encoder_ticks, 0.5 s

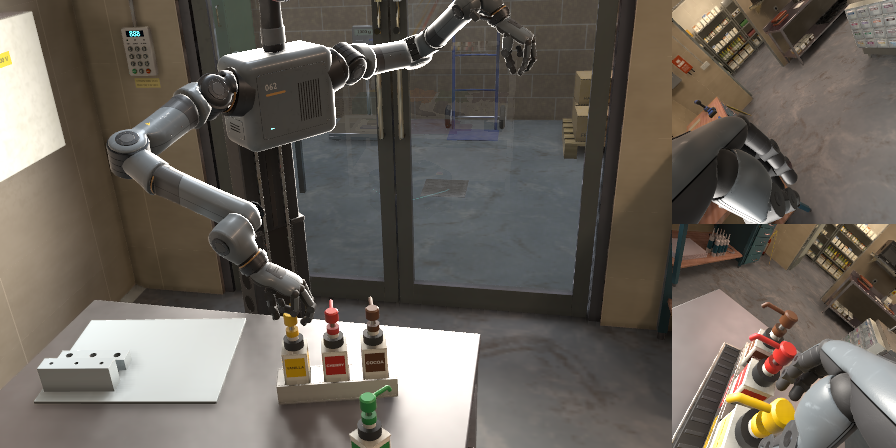R joints 34 76 -51 98 91 -38 -20, 583 -329 1086, -1 1 -100, 76 65 0, 49, tips 16 14 124, 27 80 125, 6 79 125, -13 40 64. L joints -25 81 54 118 74 -91 37, 426 538 1431, 0 0 -100, -90 -44 0, 5, tips 17 -36 124, 24 -57 125, 6 -57 125, -13 -40 67. Torso joints 906. Base. Camera 1709 -929 1906, -76 49 -43, 57 82 -7
2431,2910,1471,3162,3084,1614,1819,49,16,14,124,27,80,125,6,79,125,-13,40,64,1761,2966,2664,3394,2889,1013,2465,5,17,-36,124,24,-57,125,6,-57,125,-13,-40,67,906,0,0,2048

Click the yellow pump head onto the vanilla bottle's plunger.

2436,2930,1483,3182,3092,1600,1830,51,17,14,124,26,81,125,6,80,125,-13,40,65,1760,2965,2665,3394,2889,1013,2465,5,17,-36,124,24,-57,125,6,-58,125,-13,-41,67,906,0,0,2048
